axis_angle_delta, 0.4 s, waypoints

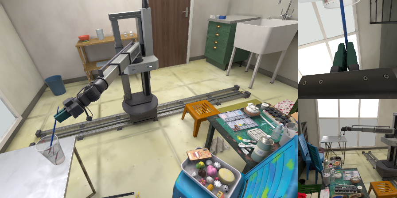R 817 -507 380, 40 -87 -28, 91 42 -1, 5. Base. Camera 1428 -212 797, -81 18 -56, 27 96 -8

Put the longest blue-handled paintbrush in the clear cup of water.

position: 1.1 -2.3 -2.4; rotation: 0.92 0.39 0.00 8.7; gripper: 0.0
base: 0.0 0.0 0.0
